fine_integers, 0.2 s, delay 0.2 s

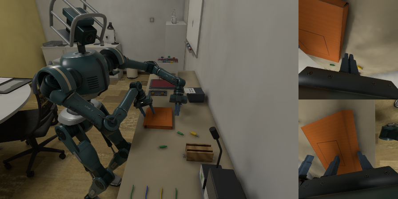R 336 170 818, 32 18 -93, -88 -31 -36, 55. L 506 235 820, 14 -57 -81, 94 34 -8, 3. Base. Camera 762 -697 1435, -39 79 -47, 90 43 -2
33550,17013,81751,-22928,16003,-2263,5479,50562,23538,81978,14806,21631,-5661,338,0,0,0

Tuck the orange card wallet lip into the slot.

34554,17299,81029,-23079,16123,-2050,5529,50256,23362,79703,14714,21703,-5662,669,-14,-11,2
